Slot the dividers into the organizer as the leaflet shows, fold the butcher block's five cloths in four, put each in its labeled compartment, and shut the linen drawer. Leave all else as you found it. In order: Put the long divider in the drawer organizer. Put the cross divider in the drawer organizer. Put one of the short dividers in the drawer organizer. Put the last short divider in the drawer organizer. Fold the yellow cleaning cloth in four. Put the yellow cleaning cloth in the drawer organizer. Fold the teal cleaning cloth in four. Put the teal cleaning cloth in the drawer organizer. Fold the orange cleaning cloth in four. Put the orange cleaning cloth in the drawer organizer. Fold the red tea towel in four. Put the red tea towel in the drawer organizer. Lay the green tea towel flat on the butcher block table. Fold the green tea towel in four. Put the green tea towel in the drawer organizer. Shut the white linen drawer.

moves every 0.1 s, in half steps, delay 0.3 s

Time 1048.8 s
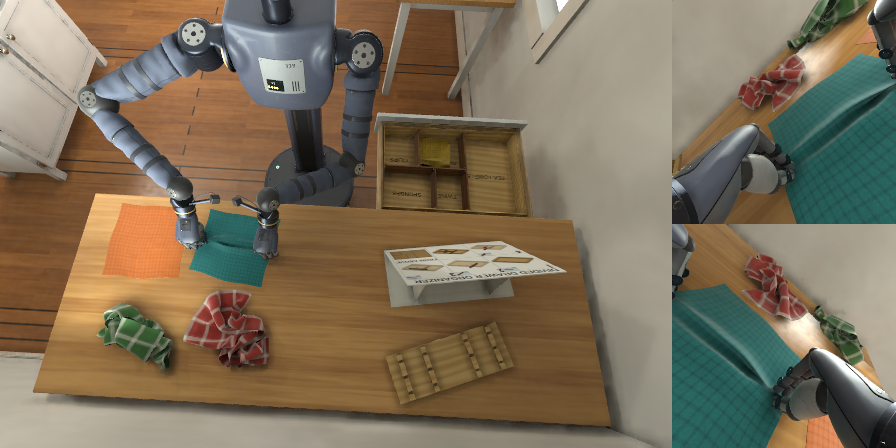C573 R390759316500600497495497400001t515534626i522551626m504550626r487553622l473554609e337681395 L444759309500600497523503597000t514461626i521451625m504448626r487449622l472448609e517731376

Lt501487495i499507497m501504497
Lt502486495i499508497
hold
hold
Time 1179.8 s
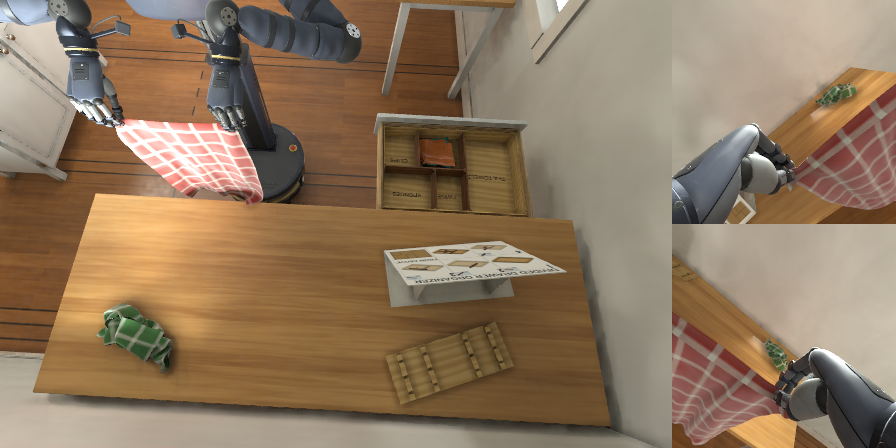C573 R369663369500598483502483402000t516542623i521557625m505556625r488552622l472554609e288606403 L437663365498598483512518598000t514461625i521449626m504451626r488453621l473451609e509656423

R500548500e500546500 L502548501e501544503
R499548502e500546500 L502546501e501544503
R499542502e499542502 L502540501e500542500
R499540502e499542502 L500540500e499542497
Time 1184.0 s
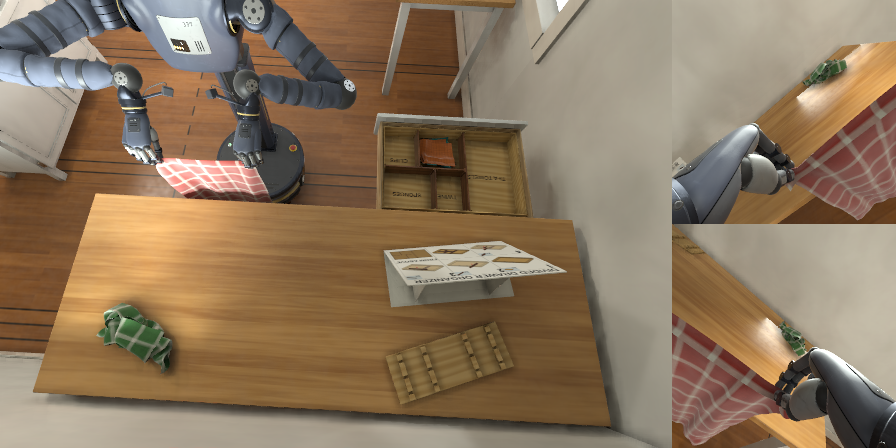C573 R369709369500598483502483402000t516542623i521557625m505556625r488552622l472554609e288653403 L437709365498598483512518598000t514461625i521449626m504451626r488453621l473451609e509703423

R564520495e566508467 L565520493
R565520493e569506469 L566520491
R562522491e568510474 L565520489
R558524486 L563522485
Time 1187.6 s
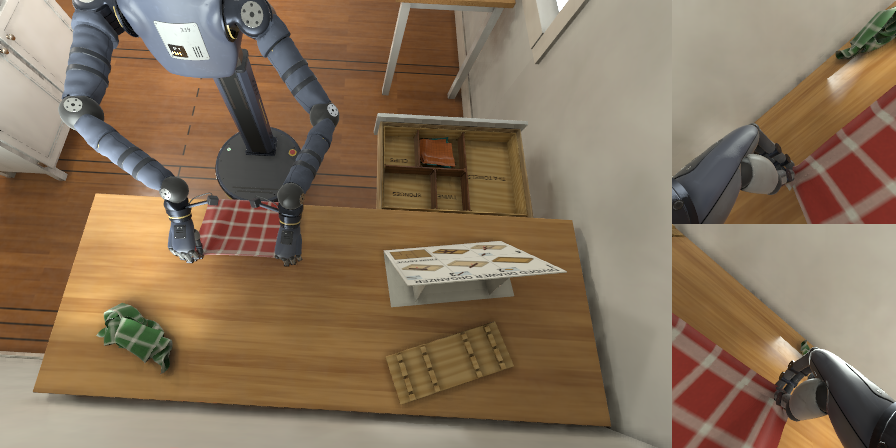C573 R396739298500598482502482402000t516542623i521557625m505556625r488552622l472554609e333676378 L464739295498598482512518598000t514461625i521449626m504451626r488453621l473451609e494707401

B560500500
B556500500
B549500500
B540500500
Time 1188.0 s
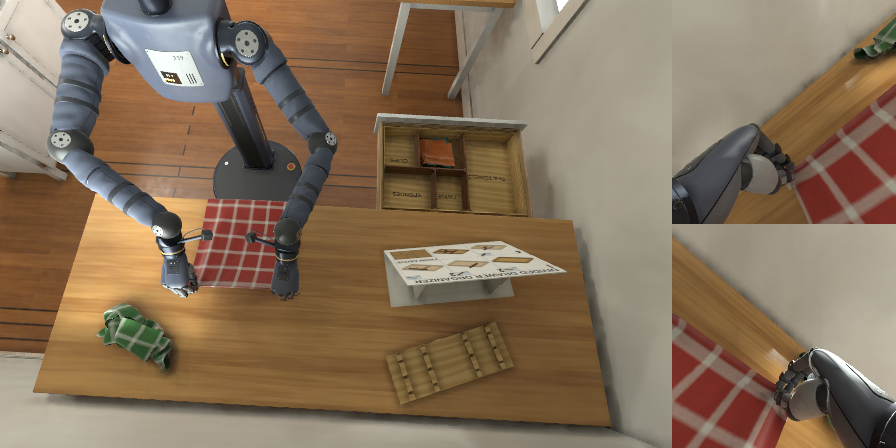C573 R395739273500598483502483402000t516542623i521557625m505556625r488552622l472554609e332676353 L463739269498598483512518598000t514461625i521449626m504451626r488453621l473451609e493707376

B528500500
B515500500
hold
hold
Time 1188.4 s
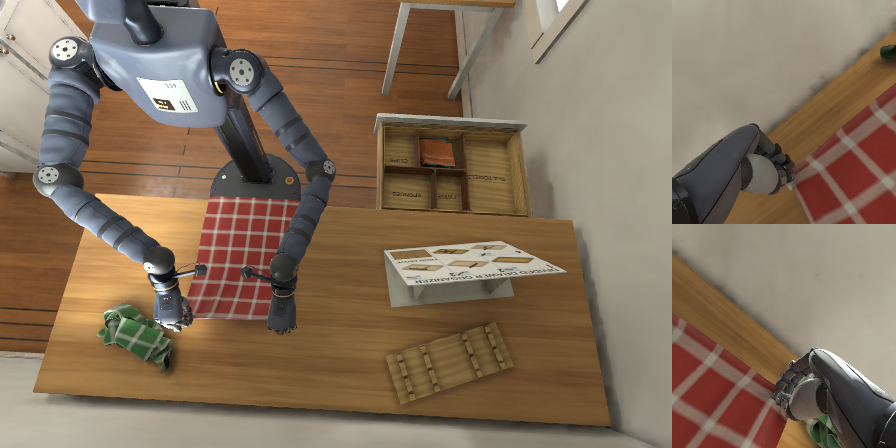C573 R394740251500599483502483401000t516542623i521557625m505556625r488552622l472554609e331676332 L462740247498599483512517598000t514461625i521449626m504451626r488453621l473451609e492707355

hold
hold
hold
hold
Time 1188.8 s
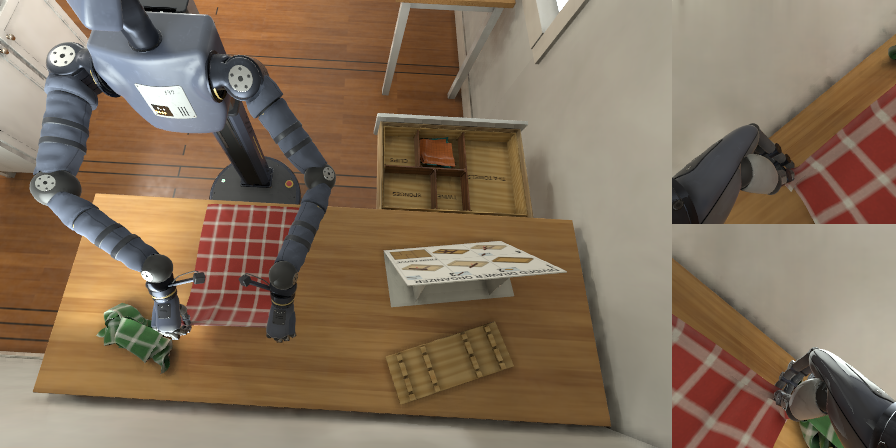C573 R394739248501598483502483402000t516542623i521557625m505556625r488552622l472554609e330676328 L462739244498598482512518598000t514461625i521449626m504451626r488453621l473451609e492707351

hold
hold
R499506497 L499506497
R499516494 L499516494
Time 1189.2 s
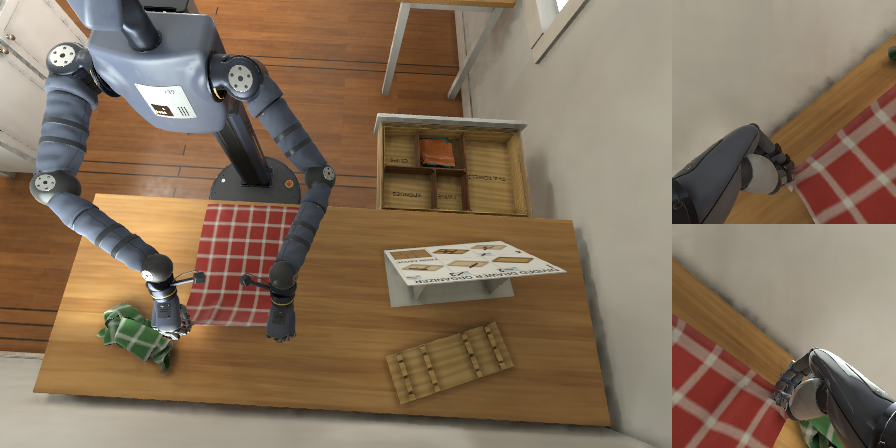C573 R394739248500599483502483401000t516542623i521557625m505556625r488552622l472554609e330676328 L462740244498598483512517598000t514461625i521449626m504451626r488453621l473451609e492707351

R498524492 L499524490
R499526490 L499526490
R499530490 L499530490
R499534490 L499534490
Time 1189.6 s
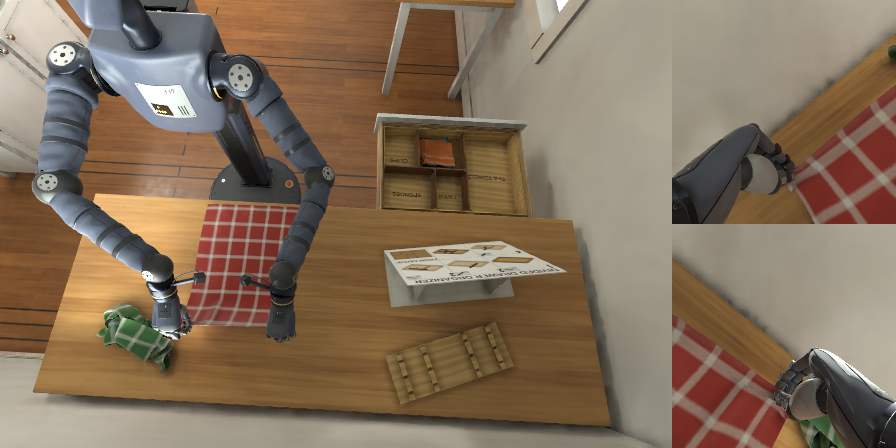C573 R394741247501599483502483402000t516542623i521557625m505556625r488552622l472554609e331677328 L462741244498598483512518598000t514461625i521449626m504451626r488453621l473451609e491708351

R499536487e515538510 L499536490
R499536487e517544511 L499536490
R498532492e515536510 L499532490
R499526494e513526509 L500528493
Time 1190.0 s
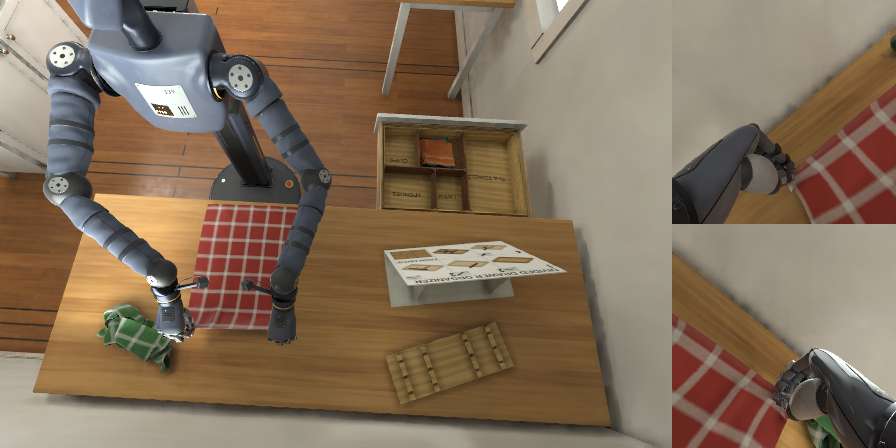C573 R394747245500599483502483401000t516542623i521557625m505556625r488552622l472554609e334681329 L462747241498598483512517598000t514461625i521449626m504451626r488453621l473451609e488709350

R499522497e512520508 L501520496
R499516497e511518505 L499516497
R499508497
hold
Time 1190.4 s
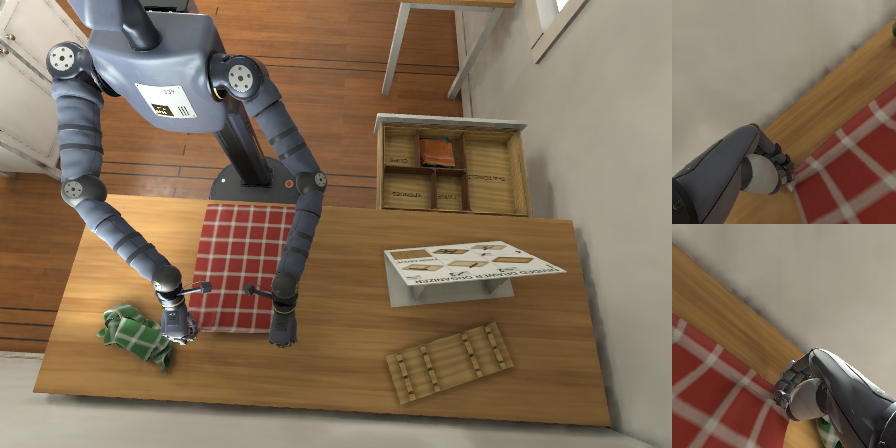C573 R394754243500599483502483401000t516542623i521557625m505556625r488552622l472554609e338689331 L462754239498598483512517598000t514461625i521449626m504451626r488453621l473451609e485711349

R500500500
hold
Li499512495
Rt500504498i500498499m500501500r500505500l499505501 Lt502488495i500504498m500498499r499494501l498494501
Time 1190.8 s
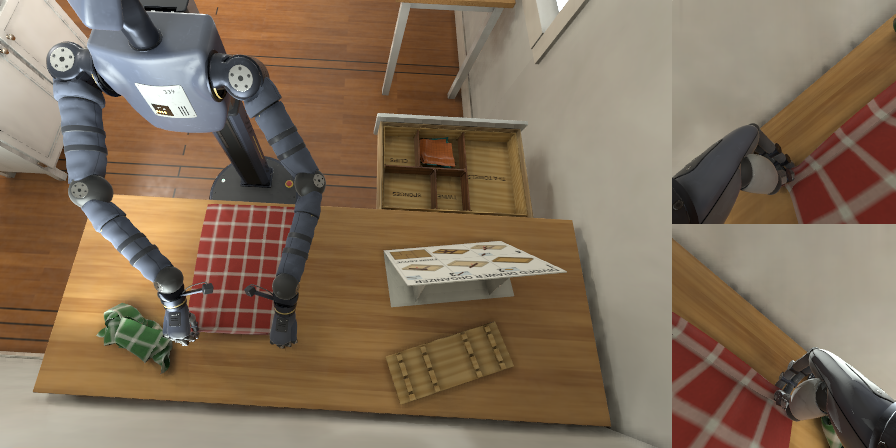C573 R394756242500599483502483402000t516542623i521557625m505556625r488552622l472554609e339691332 L461756239498598483512518598000t514461625i521449626m504451626r488453621l473451609e484711348

Rt499490501i500507501m499509501r500511500l499509501 Lt501504498i500489501m500488500r499486501l497485501
Rt499481502i500514501m499514501r500515500l500514500 Lt500515499i499481500m500483500r500475502l499480501
Rt498479502i500514501m500513501r500510500l500512499 L500500500t500519500i499481499m500481500r500483500l501481499
Rt499487501m500508500r500510500l501508499 Lt500514501r501489499l502489499
Ri500503500l500507500 Li500495500m500494500l501495499
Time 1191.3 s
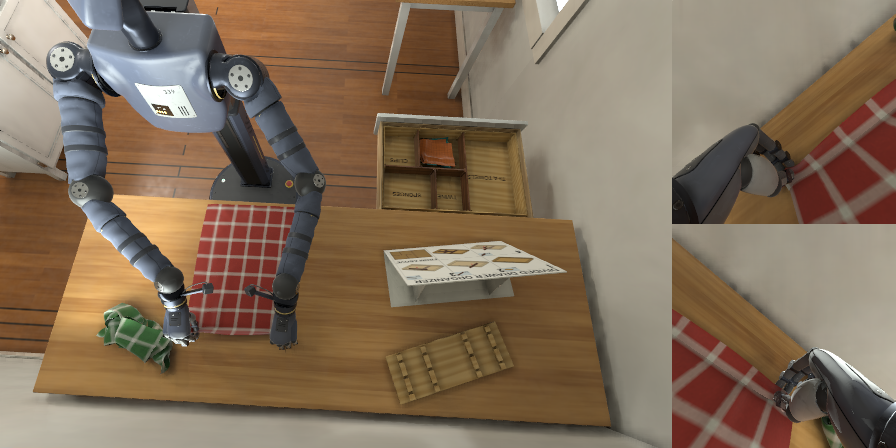C573 R394756242500599483502483402013t516535624i521563625m504564625r488562622l472562610e339691332 L462756239498598483512518598008t515464623i521441626m504441625r487440623l470438610e484711348

Rt500499500 Lt500501500i500499500l501498500
Rl500503500 Lr500499500
hold
hold
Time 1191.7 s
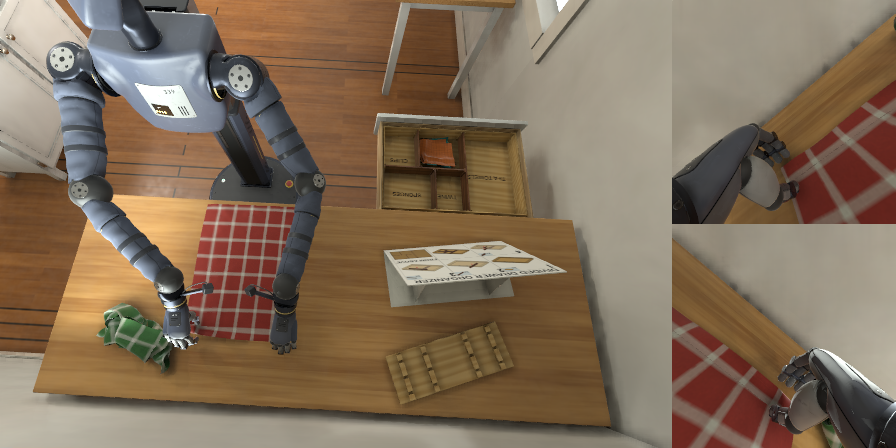C573 R394756242500599483502483402034t515522624i521572626m504572625r488571622l472572609e339691332 L462756239498598483512518598035t515478624i521428626m504429625r487429622l472427609e484711348

R498500499
R498500496 L499500497
R500500493 L500500493
R499500490 L501500488
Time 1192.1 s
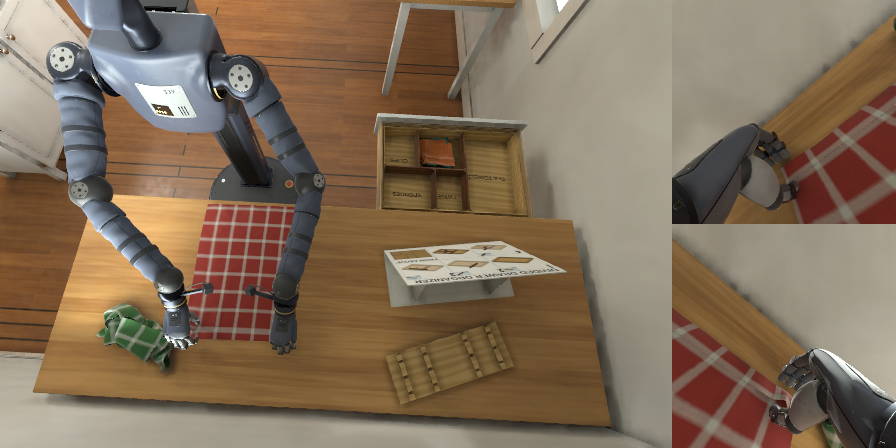C573 R394756242500598483502483402035t515522625i521572626m504572625r488572622l472574609e339691332 L462756239498598483512518598034t515478624i521429625m504429625r487428622l473426609e484711348

R499498487 L499498487
R499496487 L499496487
R501494488 L499494487
R499490487 L498490489
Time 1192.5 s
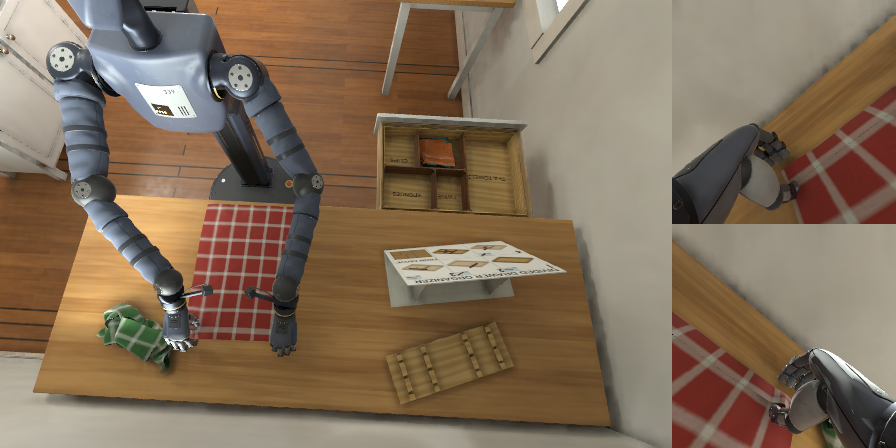C573 R393756240500599483502483402035t515522625i521572626m504572625r488572622l472574609e341691332 L462757237498598483512517598034t515478624i521429625m504429625r487428622l473426609e483711347

R499484490 L498482492
R501476496 L501476496
R500466500 L501468498
R498462503 L501462503
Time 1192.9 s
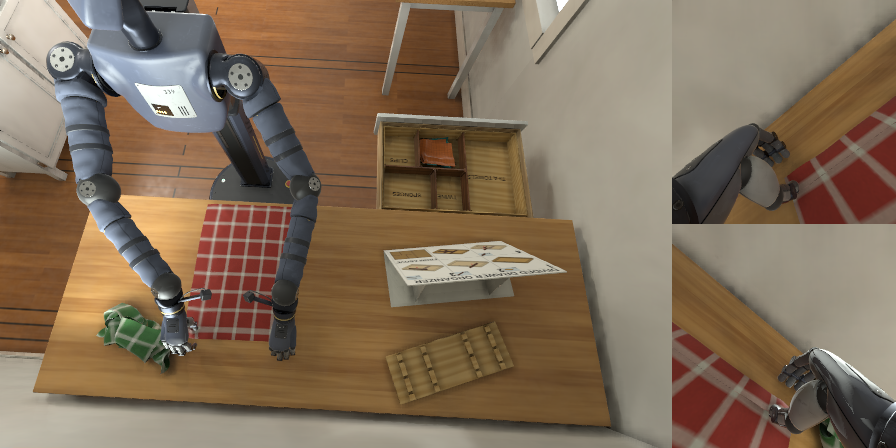C573 R393754238501599483502483401035t515522625i521572626m504572625r488572622l472574609e345690332 L461754234498598483512518598034t515478624i521429625m504429625r487428622l473426609e481709344

R498476503 L501474503
R499490502 L499490502
hold
hold
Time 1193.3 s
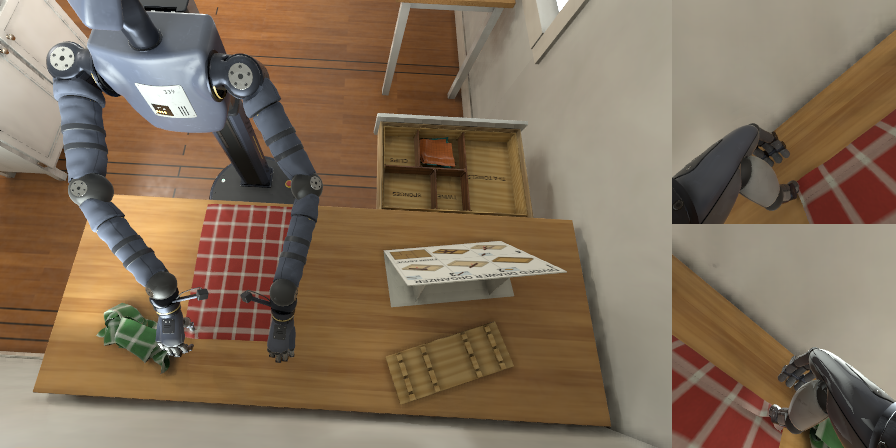C573 R393748238500598483502483402035t515522625i521572626m504572625r488572622l472574609e342688331 L462748234498598482512518598034t515478624i521429625m504429625r487428622l473426609e482707344

R497490515 L500490517
R498478532 L501476534
R494466549e436478491 L501466549
R493462560 L500462560
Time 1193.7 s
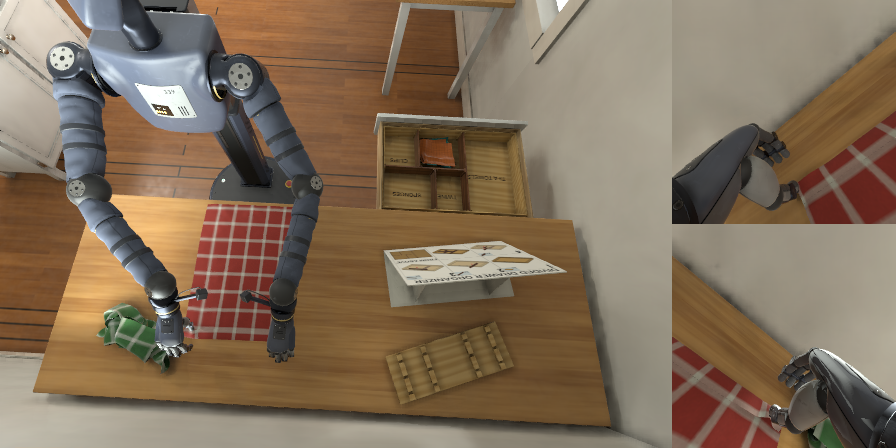C573 R393748238500599483502483401035t515522625i521572626m504572625r488572622l472574609e341687331 L461748234498598483512518598034t515478624i521429625m504429625r487428622l473426609e483707344

R492464569503500499500 L501464570503500499500
R494470578506502499500 L501470578504498501500
R495480583507502500500e453488502 L502482583509498501500
R494490588509502501500e459490504 L503492589512498501500
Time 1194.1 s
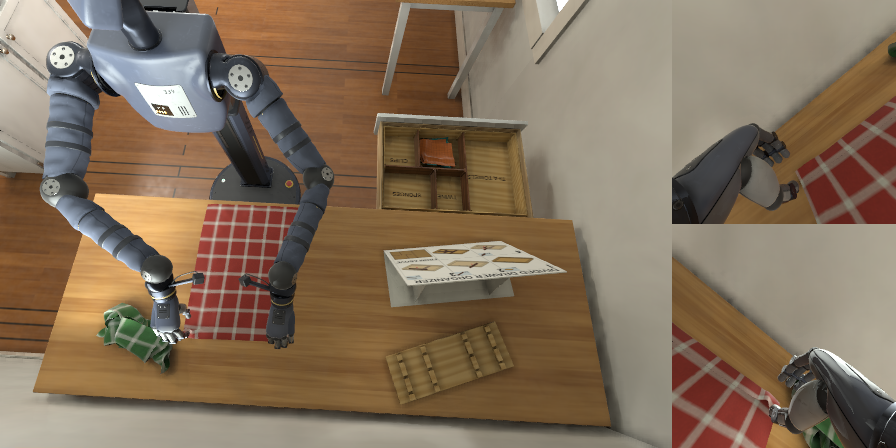C573 R392741249500598482502482402035t515522625i521572626m504572625r488572622l472574609e329684329 L462741245498598482512518598034t515478624i521429625m504429625r487428622l473426609e491708351

R495498590512504501500e466492504 L502498590512498501500
R494502588512504501500 L500502589513496499500e544482549
R494504580512504501500 L501502580513496499500
R495504572512502501500 L502504572510498499500
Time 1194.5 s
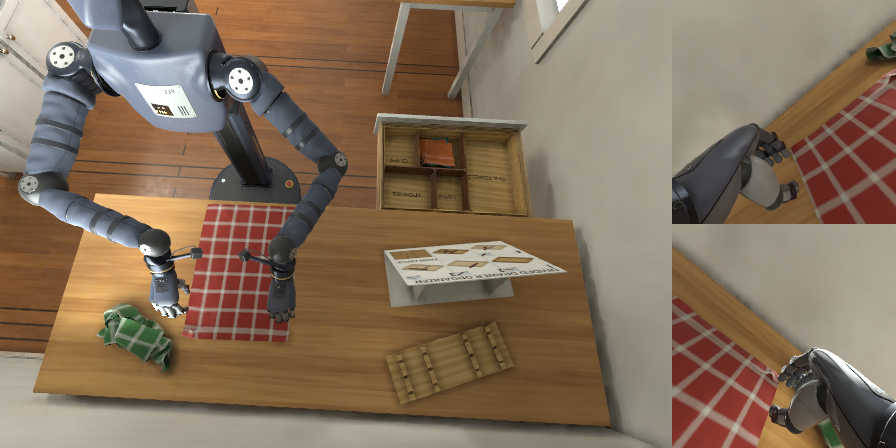C573 R391737267500599487500487401035t515522625i521572626m504572625r488572622l472574609e318681330 L462737264499599488511513599034t515478624i521429625m504429625r487428622l473426609e501708362

R497504558509502501500 L501504559507498500500
R499504545507502500500 L501502544507498500500
R499502533 L500502532507498500500
R499502523504500501500 L499502523
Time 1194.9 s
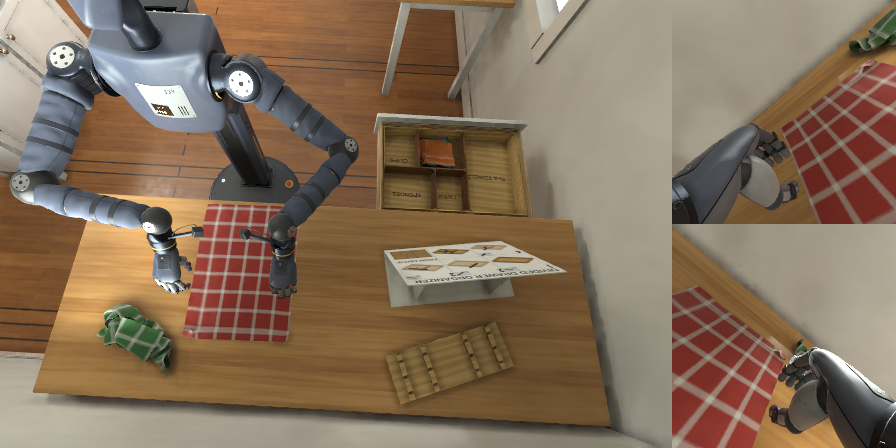C573 R390737284500600494498494400035t515522625i521572626m504572625r488572622l472574609e312682331 L462738280500600494508506599034t515478624i521429625m504429625r487428622l473426609e510704372

R498500513 L500500514503500499500
R499500504
hold
hold
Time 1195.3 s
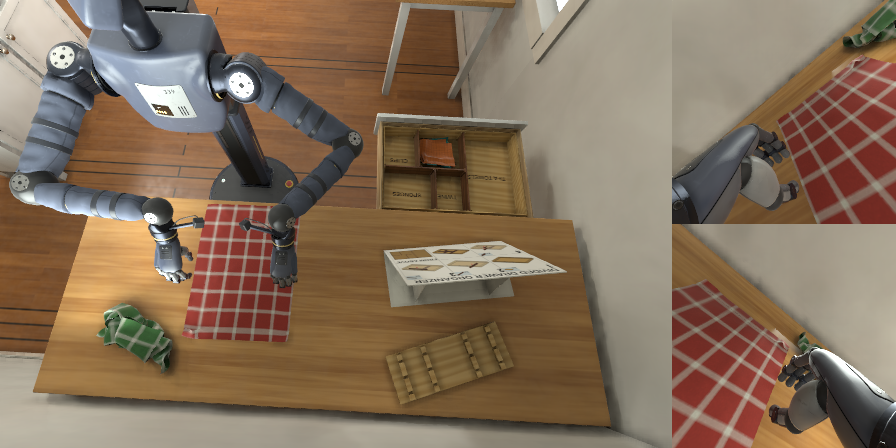C573 R390738290500600497497497400035t515522625i521572626m504572625r488572622l472574609e311683332 L462738287500600498507502600034t515478624i521429625m504429625r487428622l473426609e513702376

R500512500t500498500i500502500m500502500r500502500l500502500 L499512497t500502500i500498500m500498500r500498500l500498500
R499524497 L501524498
R499532497 L501534498
R499538497e506512502 L501538498
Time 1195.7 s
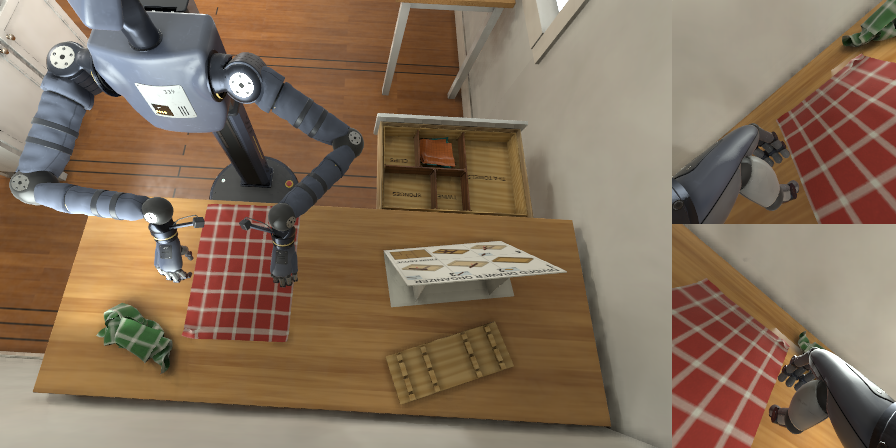C573 R390738290500600497497497400035t515522625i521572626m504572625r488572622l472574609e311683332 L463738287500600498507502600034t515478624i521429625m504429625r487428622l473426609e513701377

R499544497 L502544501
R501546496 L503546499
R501546498 L501546498
R498540499 L501540498
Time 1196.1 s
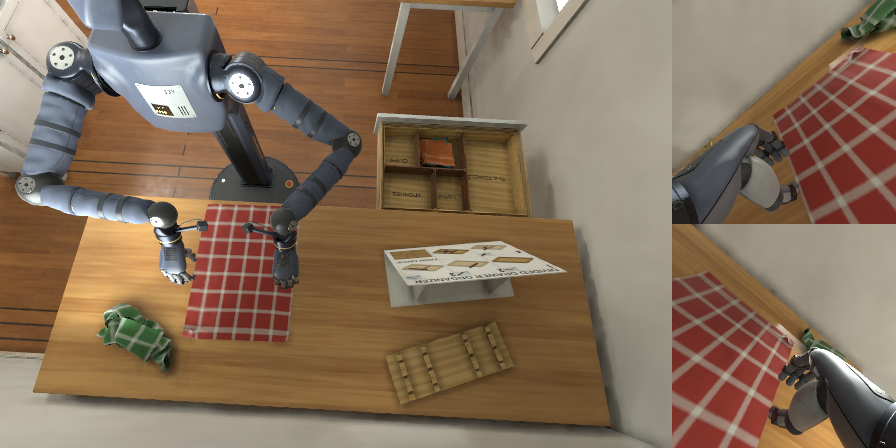C573 R389745290500600497497497400038t515520624i521573626m504574625r488574622l473576609e311686332 L463745287500600498507502600038t515480624i521427625m504427625r487427622l473424609e512704377

R498534499 L500534500
R500528500 L499528502
R499522502 L499522502
R500518500 L500516500
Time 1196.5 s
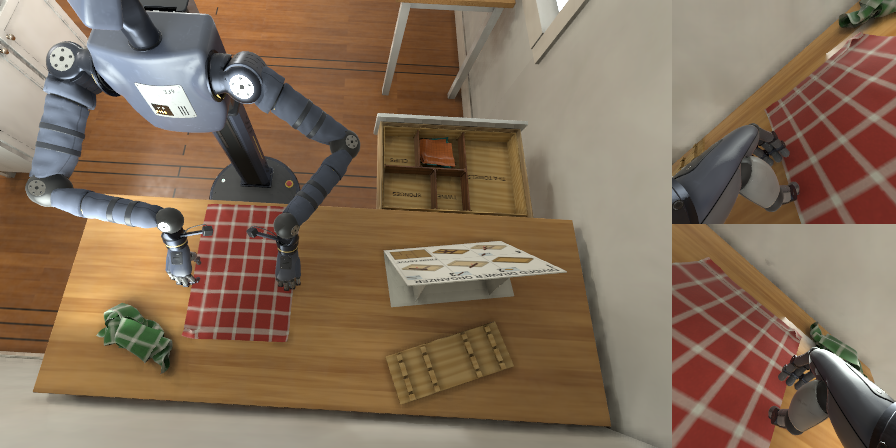C573 R389756289500600497497497400038t515520624i521573626m504574625r488574622l473576609e312691334 L463756287500600498507502600038t515480624i521427625m504427625r487426622l473424609e510707379

R500512500 L500512500
R500510500 L500510500
hold
hold
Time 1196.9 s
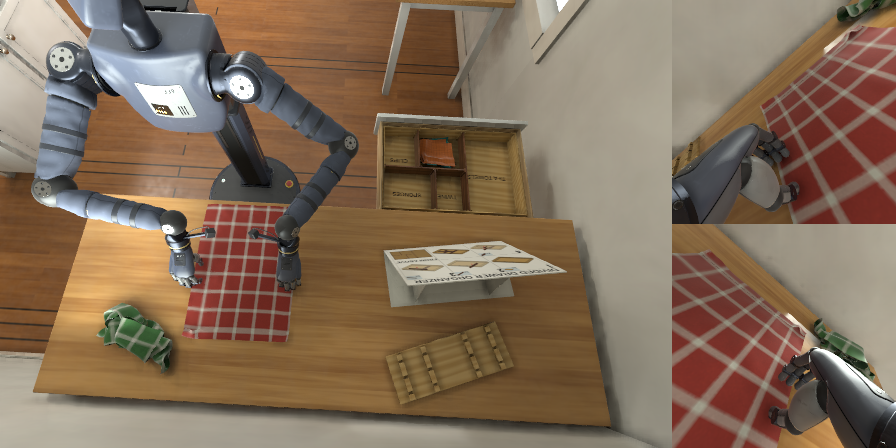C573 R390759289500600497497497400038t515520624i521573626m504574625r488574622l473576609e313694334 L463759287500600498507502600038t515480624i521427625m504427625r487426622l473424609e510709379

Rt500505500i500493500m500495500r500495500l500495500 Lt500496500i500505500m500505500r500505500l500504500
hold
Ri500493500m500495500r500494500l500495500 Li500505500m500505500r500505500l500504500
Rt501505500i500493500m500495500r500494500l500495500 Lt500496500i500505500m500505500r500505500l500504500
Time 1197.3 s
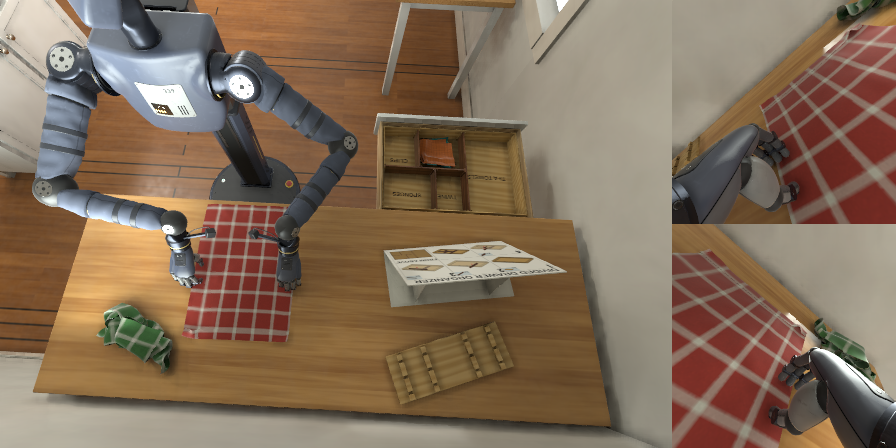C573 R390760289500600497497497400038t515520624i521573626m504574625r488574622l472576609e313694335 L463760287500600498507502600038t515480624i521427625m504427625r487427622l473424609e509709379

Rt500505500i500493500m500495500r500494500l500495500 Li500505500m500505500r500505500l500505500
Ri500493500m500495500r500494500l500495500 Lt501496500i500505500m500505500r500505500l500505500
Rt500506500i500493500m500494500r500494500l500495500 Lt501496500i500505500m500505500r500505500l500505500
Rt500506500i500493500m500494500r500494500l500495500 Lt501496500i500506500m500505500r500505500l500505500
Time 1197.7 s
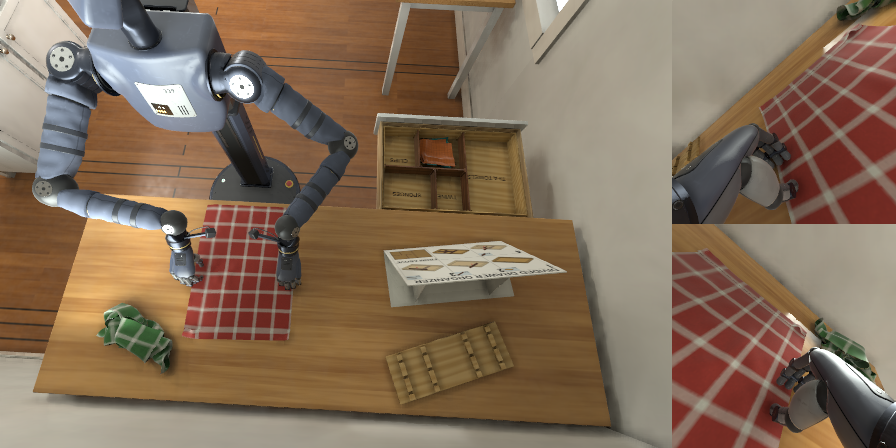C573 R390760289500600497497497400024t515525625i521562626m504566626r488565622l473568609e313694334 L463760287500600498507502600027t514476624i521434626m504434625r487434622l473431609e509709379

Rt501506500i500493500m500494500r500494500l500495500 Lt500496500i500506500m500505500r500505500l500505500
Rt501506500i500492499m500494500r500494500l500495500 Lt500495500i500506500m500505500r500505500l500505500
Rt500507500i500492498m500494500r500494500l500495500 Lt500495500i500506500m500505500r500505500l500506500
Rt500507499m500494499r500494500l500495500 L502506501t500495500i500506500m500505500r500505500l500506500
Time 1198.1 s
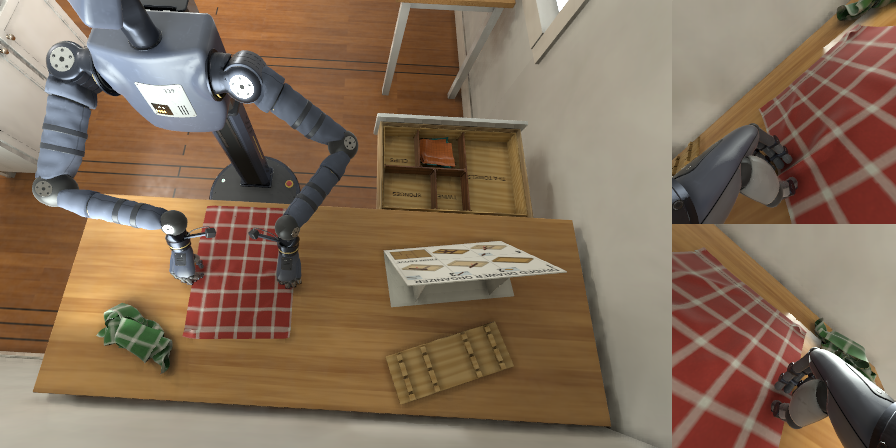C573 R390759289500600497497497400013t514529625i521555626m504560626r488559622l473562609e313694334 L463760287500600498507502600018t515473624i521439626m504440625r487440622l473436609e509709379

Rt500508499m500494499r500494500l500495500 Lt500495500i500507499m500505500r500505500l500506500
Rt500508499m500494499r500495499l500494500 Lt500495500i500507499m500505500r500506500l500506500
Rt500503500m500494500l500494500 L500506500t500495500i500506499m500505500r500506500l500506500
Rt501506498i499498499m500499499l500495500 Lt500494500i500504499m500506500l500505500
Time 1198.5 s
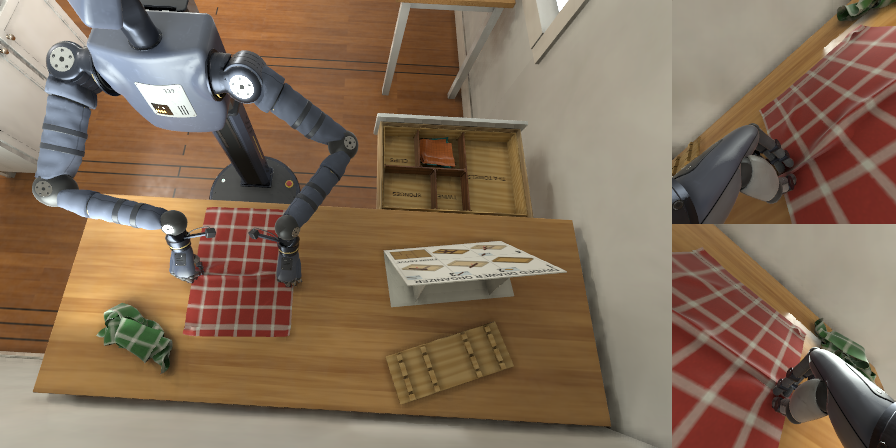C573 R390759289500600497497497400002t515533625i521548625m504553626r487551622l472556609e313694334 L463759287500600498507502600007t515468624i521446626m504446625r487446622l473443610e509709380

Rt501511497i499496499m501498499 Lt500493500
Rt501516495i499494498m501497498 Lt501493498m500502499
Rt502517495i499493497 Lt501488496i499507497m501503498
Lt502483494i499509496m501505497
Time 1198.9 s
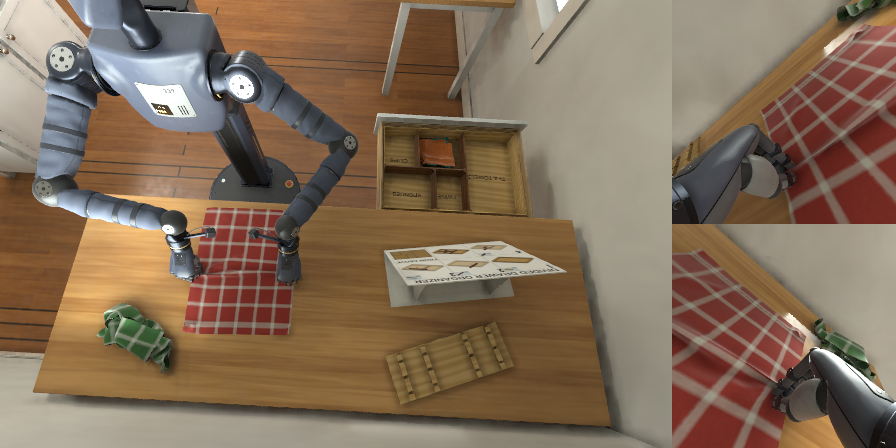C573 R390759289500600497497497400000t515535625i521548625m504551625r487547621l472549610e313694334 L463759287500600498507502600000t514466626i521450625m504451626r487452622l472450610e509709379

hold
hold
hold
hold
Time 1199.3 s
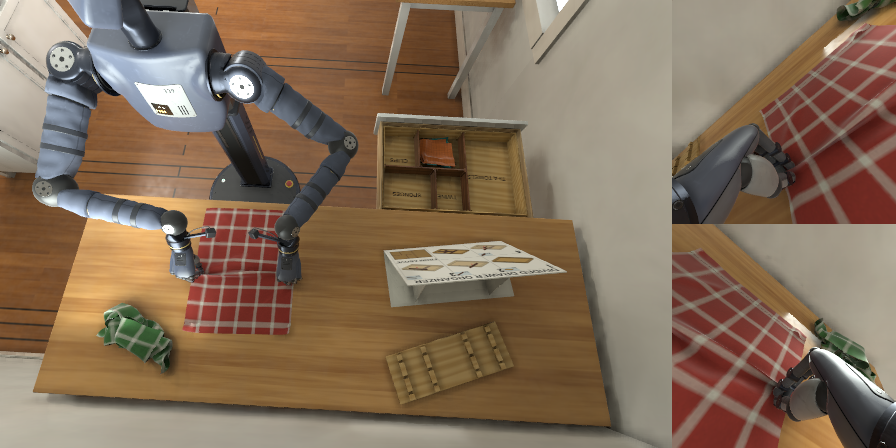C573 R390760289500600497497497400000t514537625i521546624m504550625r487547621l472549609e313694334 L463759287500600498507502600000t515465625i522450625m504451626r487453622l473451610e509709379

R500498500t503518494i499493497m500495498e502494497 L501498498t502480494i498511496m500506498
R498490499i499492497e501488496 L501490498t502479493m500506497
R498484499t503518494e498486496 L501484498
R497480501 L502480501
R499480502 L501480503i499512495
R500480500 L499480502
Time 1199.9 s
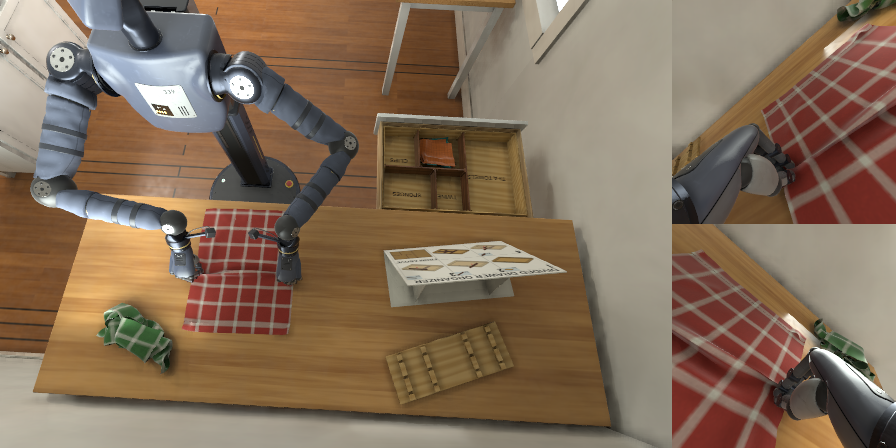C573 R390758289500600497497497400000t514539625i520545624m504551626r487547621l472549609e313693334 L463758287500600498507502600000t515463625i521450626m503453625r487453622l473451610e510709379

R500482500 L498482499
R500482500 L501482498
R500488500 L500488500
hold
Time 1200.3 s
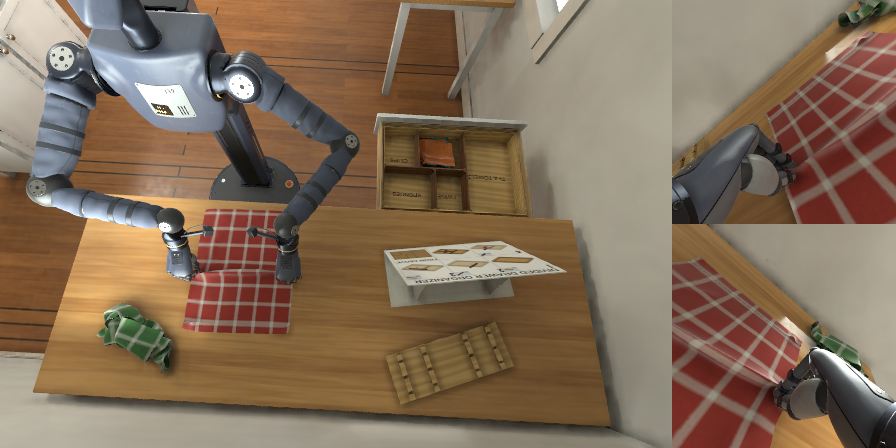C573 R390754289500600497497497400000t513539625i520545624m504551626r487547621l472549609e312690333 L463754287500600498507502600000t516463625i523450626m503453625r487453622l473451610e511707379

hold
hold
R498492499t504521492i500492496m501494497 L500492500497500501500t501478491i496513494m501505497
R497482501497500501500t504521491i500491496 L499482502t501477491
R496472502494500501500 L499472502496500499500i497514494
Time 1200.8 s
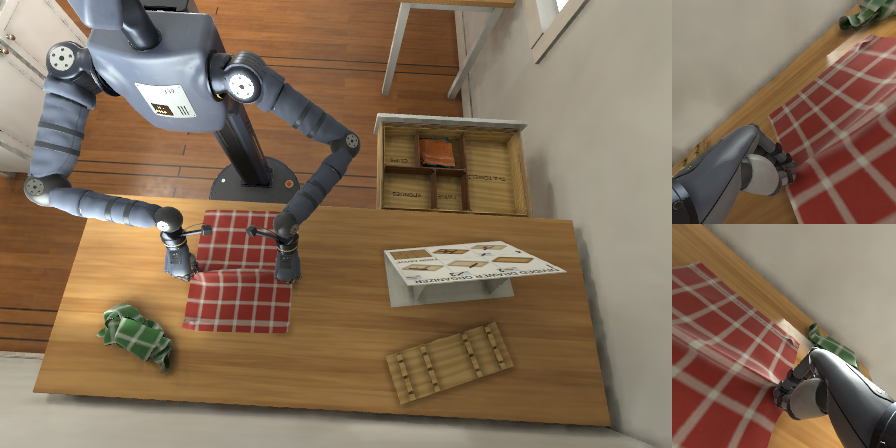C573 R390752289500600497497497400000t513539625i520545624m504551626r487547621l472549609e312690333 L463752287500600498507502600000t516463625i523450626m503453625r487453622l473451610e511706379

R496468502494502501500i497493496 L497466501496500499500
R497460501496500499500i495494497 L494460501496500499500
R496454499496500499500e492472494 L494454501494500501500m502505498
R494446501496500499500i497491496 L496446502
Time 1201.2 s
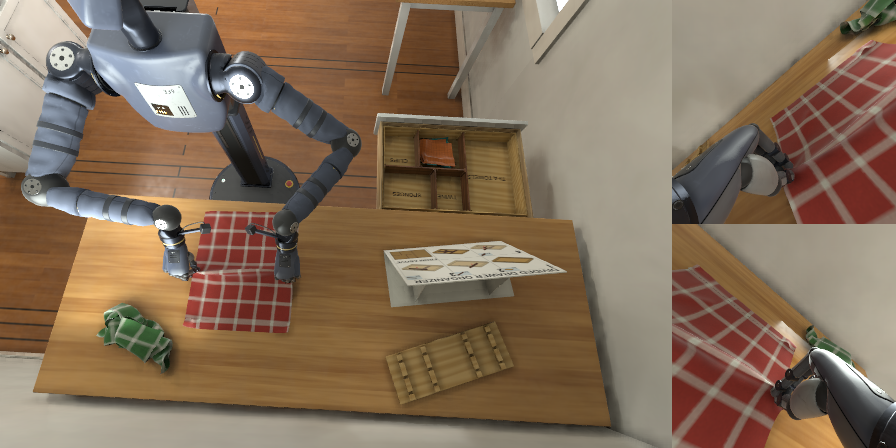C573 R389748289499600494497494400000t514541624i524544623m504552626r487547621l472549609e311687333 L463748287500600496507504600000t514462625i517449626m503454625r487453622l473451610e512705379

R493440503497500501500m500492496 L497440501497500501500
R492438502496502502500 L492438497496502499500
R489440502494504501500 L487440494496504499500
R484442502496506499500e488468499 L485442487497506501500
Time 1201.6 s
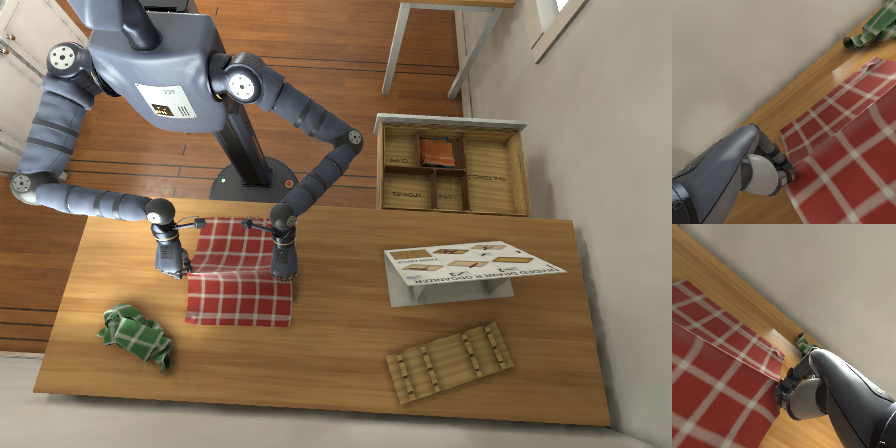C573 R388739289500600491496491400000t513541624i521548625m504552627r487547621l472549609e310683332 L462739287499600493507507599000t514462625i517449626m504453625r487453622l473451610e513703379

R480444501497508501500i496493497e488466499 L480442479496508502500
R474446502497512501500e490470501 L474446471494512501500
R473448504496514499500e487474501 L470448465496514499500
R472448503494516501500i497492496 L464448461496516502500e474498449
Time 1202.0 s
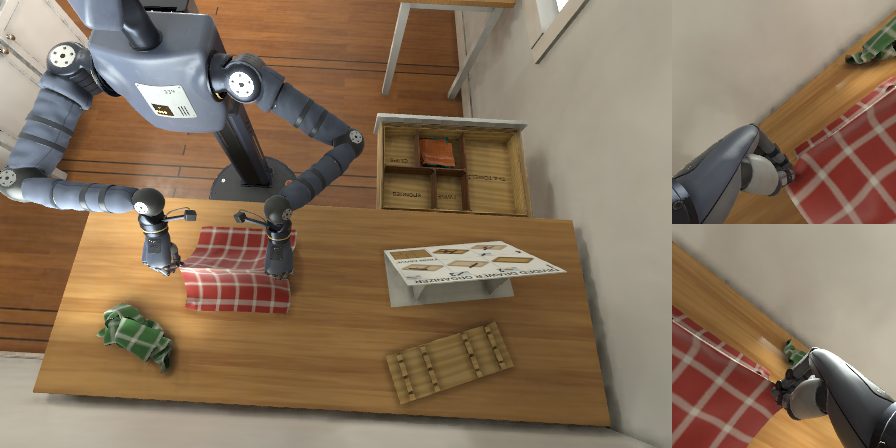C573 R386726290499599488494488401000t514542623i524544624m503552627r487547621l472549609e307677332 L460726285499599490509510599000t515462625i517449626m504453625r487453622l473451610e513700375

R469450503496518502500t504518493i497491496 L463450458496518502500
R472450503496518502500 L462450455494518501500
R472452503496518502500 L460452459494518501500
R472450503496518502500 L459450458494518501500
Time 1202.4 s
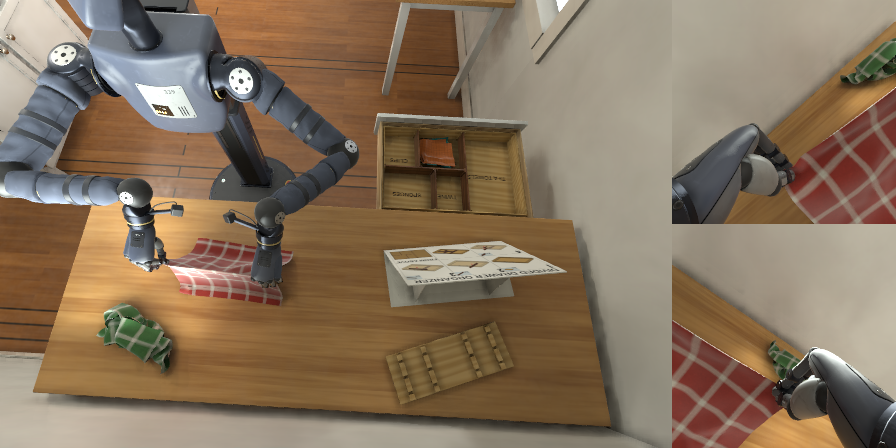C573 R380715290498599485484485402000t513542623i523545624m503552627r487547621l472549609e305671332 L454715278497599487519513597000t515462625i517449626m504453625r487453622l473451610e508700366

R473450504497518501500e493460503 L459450458494518501500
R474452502496518502500e498446503 L459450458496518502500
R474454499496520502500e498440506 L457452457496518502500
R475460495496518502500e502442508 L456460454494518501500
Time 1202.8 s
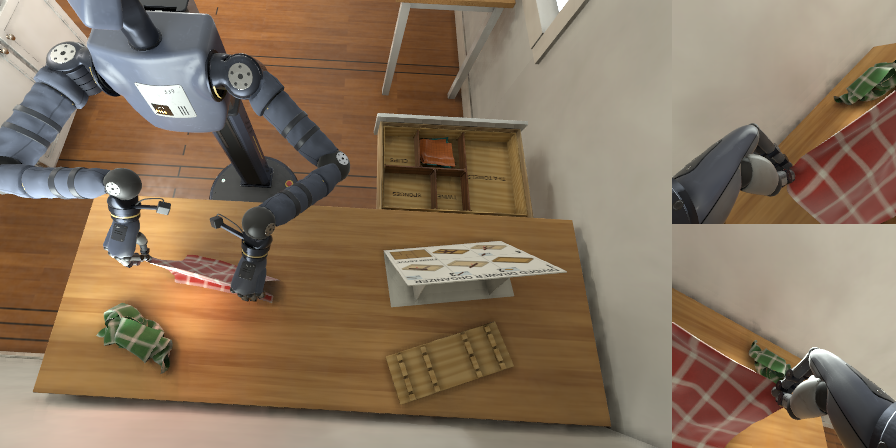C573 R374704290495598482471482406000t513542623i523544624m503553627r487547621l472549609e303666332 L445704269494599484532517593000t515462625i517449626m504453625r487453622l473451610e501698354

R475466490496518502500e502448508 L457466449494518501500
R477474487496516502500e503460507 L460474449495516504500
R481482485496514502500e507470504 L463484451495514504500
R484490484496512502500e505480503 L467492456496512502500
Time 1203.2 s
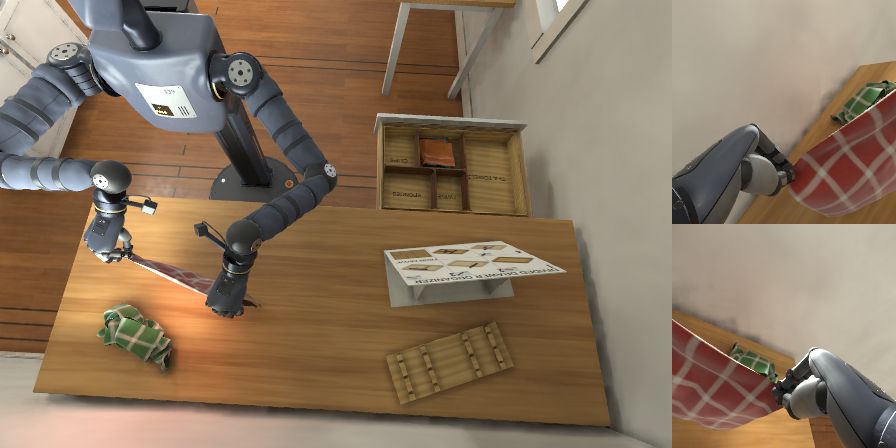C573 R368695290491598481459479411000t513542623i523545624m503553627r487547621l472549609e303654334 L436694259491598482544520587000t515462625i517449626m504453625r487453622l473451610e492694343

R487496484496512502500e509484501 L472496459494510501500
R490500486498510503500e506484502 L478498468495508504500
R493500488496506502500e508480503 L482498473495508504500
R492500490496506502500e508482503 L486500478496506502500
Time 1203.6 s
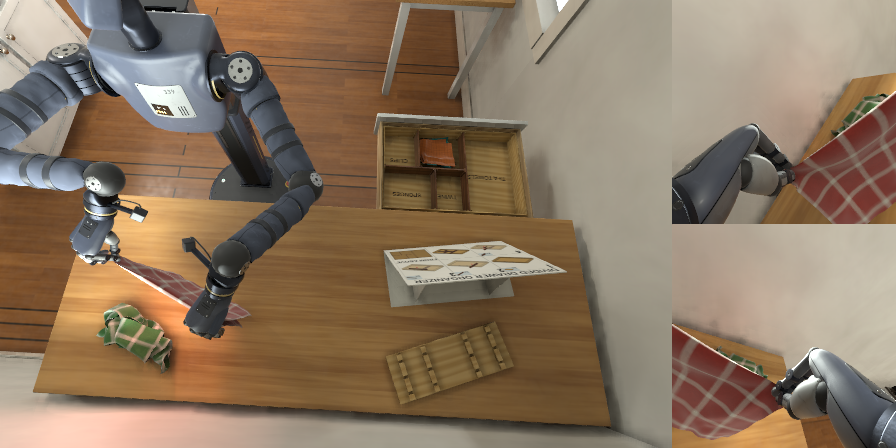C573 R364690287487597479450475417000t513542623i523545624m503553627r487547621l472549609e303647335 L428690249487597481553523581000t515463625i517449626m504453625r487453622l473451610e482690335

R493498493496504502500e508484503 L488500482496504502500
R496498495 L491500489
R498500499499502502500
hold
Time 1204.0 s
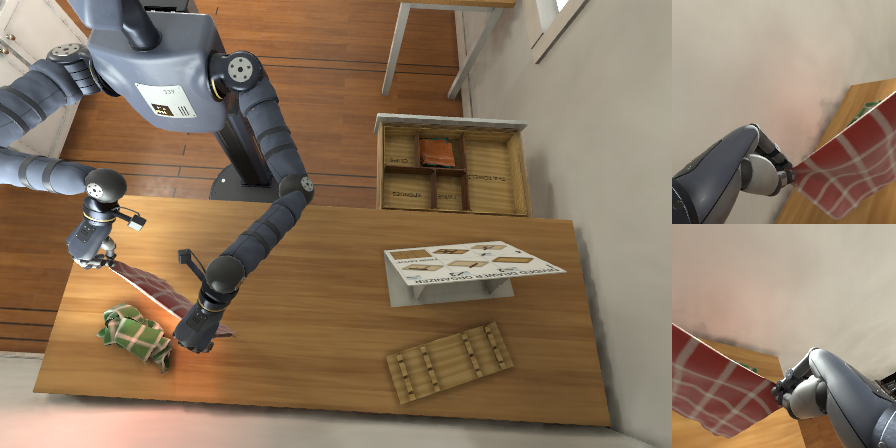C573 R362691284484596477445472421000t513543623i523545624m503553627r487547621l472549609e305643335 L423690242484597479558526577000t515463625i517449626m504453625r487453622l473451610e477688332

R502500501500500500500
hold
hold
hold
